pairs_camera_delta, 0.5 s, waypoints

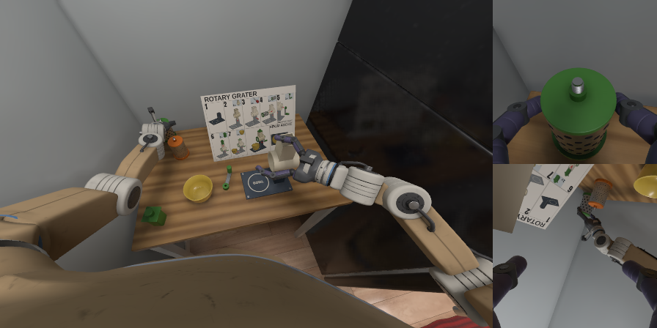R 69 -32 487, -76 -33 56, -52 82 -22, 95, tips 0 -56 146, 0 56 147. L -410 -189 797, -34 -33 88, 92 -32 23, 61, tips 0 42 146, 0 -35 146. Base. Camera 659, 0 -58 -82

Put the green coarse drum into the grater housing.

R: position x=+9 y=-49 z=-7 rotation rx=-18.4 ry=-2.1 rz=+3.1 grip=+1 thumb thumb_x=+0 thumb_y=+0 thumb_z=+0 index index_x=+0 index_y=+0 index_z=+0 | L: position x=+85 y=-35 z=-85 rotation rx=-1.7 ry=+6.7 rz=+10.0 grip=-15 thumb thumb_x=+0 thumb_y=-28 thumb_z=-6 index index_x=+0 index_y=+38 index_z=-13 | base forward=+0 left=+0 turn_left=+0.0
